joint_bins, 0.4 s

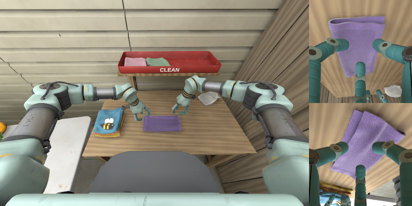R joints 82 32 -104 77 -102 75 24, 556 -165 112, -5 22 -97, -100 5 7, 43, tips 0 -30 147, 25 14 147, -25 15 147. L joints 81 29 -104 95 -117 67 78, 516 79 112, 7 -25 -97, 87 48 -6, 43, tips 0 30 146, 25 -15 147, -25 -15 147. Torso joints 428. Base. Head 0 48. Camera 106 0 701, 67 0 -75, 0 -100 0

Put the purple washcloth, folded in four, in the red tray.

132 119 124 124 125 134 130 79 128 128 128 128 128 128 128 128 128 133 121 123 141 112 137 174 80 128 129 128 128 128 128 128 128 128 128 128 128 128 128 128
